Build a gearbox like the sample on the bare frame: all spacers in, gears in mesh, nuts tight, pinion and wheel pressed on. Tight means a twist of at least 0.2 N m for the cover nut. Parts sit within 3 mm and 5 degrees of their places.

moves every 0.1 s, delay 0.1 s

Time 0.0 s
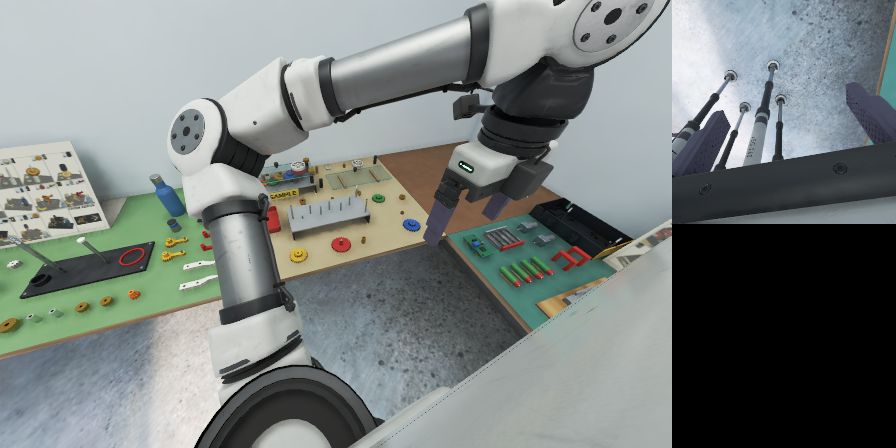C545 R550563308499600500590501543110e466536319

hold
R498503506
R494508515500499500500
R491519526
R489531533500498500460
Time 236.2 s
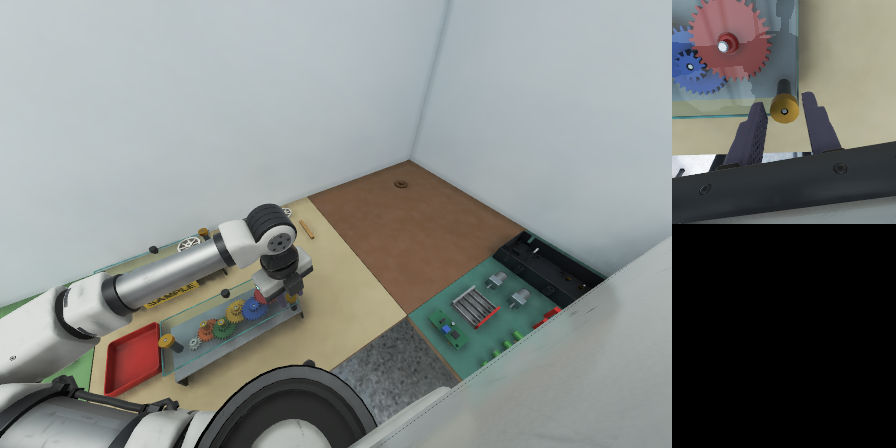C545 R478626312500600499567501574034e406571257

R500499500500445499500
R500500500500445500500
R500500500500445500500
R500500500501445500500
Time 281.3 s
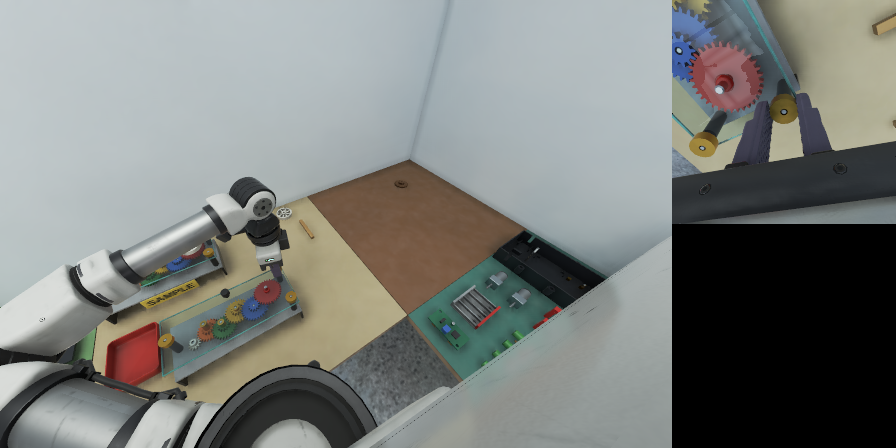C545 R466626332501600500480500598024e407573263

R500500499500553500500e500509501
R500500499499553500500
R500500499499552500500
R500500499499550500500
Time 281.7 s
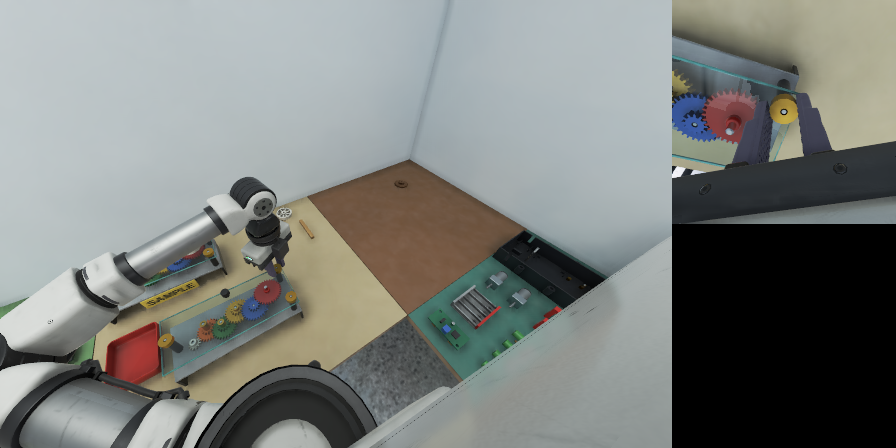C545 R466626332500600500555500584024e407576264

R500500499499537500500
R500500499500524500500
R500500499500517500500
R500500499499516500500e499505500
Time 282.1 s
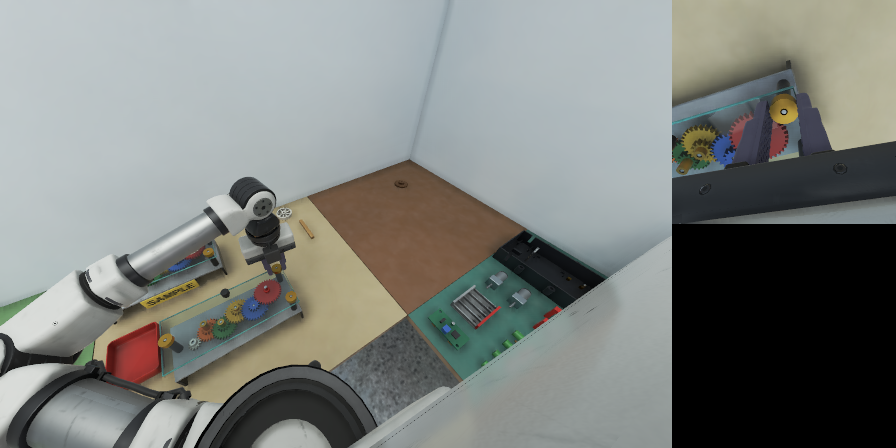C545 R466626332500600500591500541024e407578264

R500500499499516500500
R500500499500515500500
R500500499500515500500
R500500499500516500500
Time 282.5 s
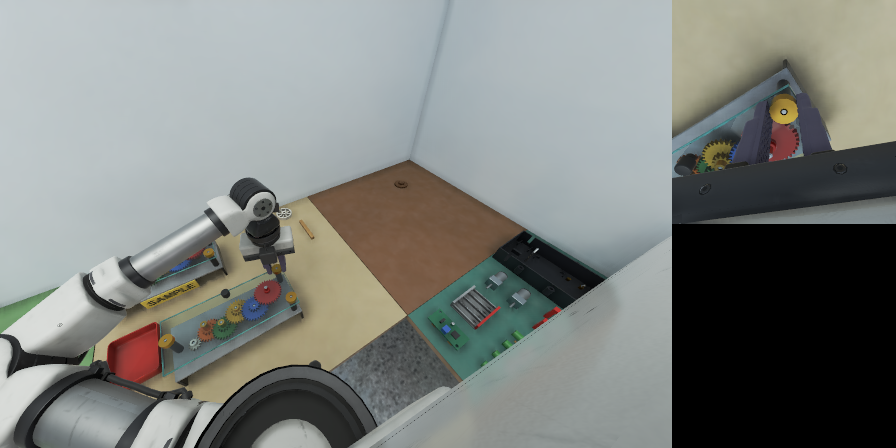C545 R466627332501600500598499519024e407580264

R500500499499516500500
R500500499499516501500
R500500500500516501500
R500500500500516500500
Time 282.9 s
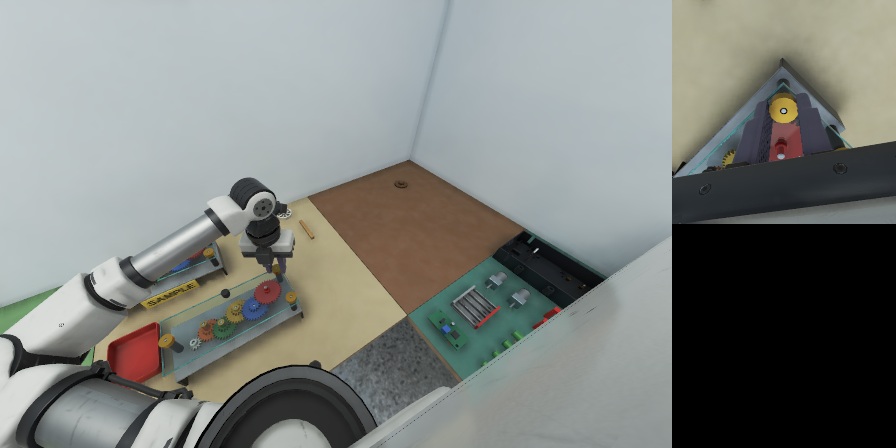C545 R466627332501600499600499498024e407581264

R500500500500516500500
R500500500500515500500
R500500500500512500500
R500500500500508500500
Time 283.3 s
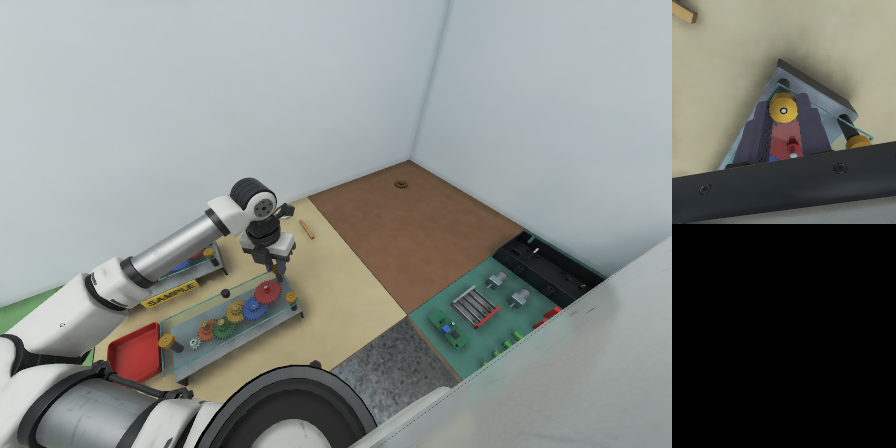C545 R466627331500600499597500475024e407581264

R500500500500506500500
R500500500500499500500
hold
hold
